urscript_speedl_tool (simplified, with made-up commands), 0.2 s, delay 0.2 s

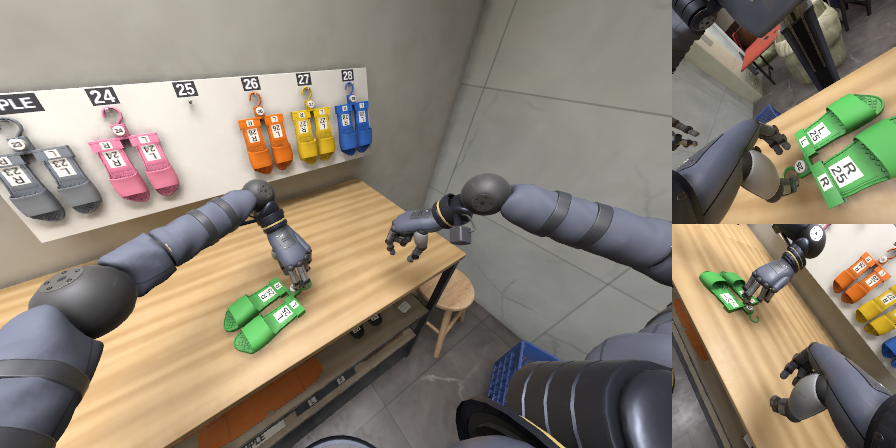R 159 405 371, -1 100 0, -87 -1 50, 16, tips 15 25 125, 15 68 126, 7 43 75, -10 40 66, -21 39 59. L -111 472 351, 2 100 2, -68 0 73, 39, tips 15 -20 124, 24 -74 126, 6 -74 125, -10 -40 66, -21 -39 60. Base. Head -22 40. Camera 536, 0 64 77, 100 0 0

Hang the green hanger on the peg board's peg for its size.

right: speedl(in_tool([0.001, 0.001, 0.004, -0.02, 0.01, 0.01]), a=5)
right: rq_move(213)
right: set_thumb([0.000, 0.000, 0.000])
right: set_index([0.000, 0.000, 0.000])
right: set_middle([0.000, 0.000, 0.000])
right: set_ring([0.000, 0.000, 0.000])
right: set_little([0.000, 0.000, 0.000])
left: speedl(in_tool([0.000, 0.000, 0.000, 0.00, 0.00, 0.00]), a=5)
left: rq_move(151)
left: set_thumb([0.000, 0.000, 0.000])
left: set_index([0.000, 0.000, 0.000])
left: set_middle([0.000, 0.000, 0.000])
left: set_ring([0.000, 0.000, 0.000])
left: set_little([0.000, 0.000, 0.000])
set_base([0.000, 0.000, 0.00])
set_head([0.00, 0.00])
